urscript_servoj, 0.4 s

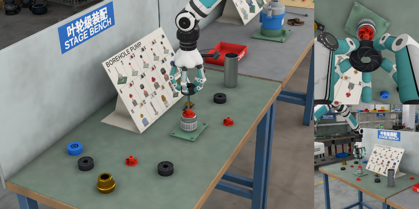R joints 2 50 86 0 43 -55, 665 -19 191, 0 0 -100, 60 80 0, 48, tips 0 -32 146, 29 -10 146, 19 25 146, -19 27 146, -32 -11 146. Torso joints 867. Base. Camera 298 1412 951, 28 -83 -49, -95 -30 -5
servoj([0.0325, 0.8760, 1.5074, 0.0006, 0.7528, -0.9543])
rq_move(178)
set_thumb([0.000, -0.032, 0.146])
set_index([0.029, -0.010, 0.146])
set_middle([0.019, 0.025, 0.146])
set_ring([-0.019, 0.027, 0.146])
set_little([-0.032, -0.011, 0.146])
set_torso([0.867])
set_base([0.000, 0.000, 0.0000])

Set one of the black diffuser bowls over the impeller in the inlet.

servoj([0.0324, 0.9941, 1.4673, 0.0008, 0.6735, -0.9541])
rq_move(201)
set_thumb([0.000, -0.022, 0.142])
set_index([0.015, -0.005, 0.140])
set_middle([0.010, 0.013, 0.140])
set_ring([-0.009, 0.013, 0.140])
set_little([-0.016, -0.007, 0.140])
set_base([0.000, 0.000, 0.0002])
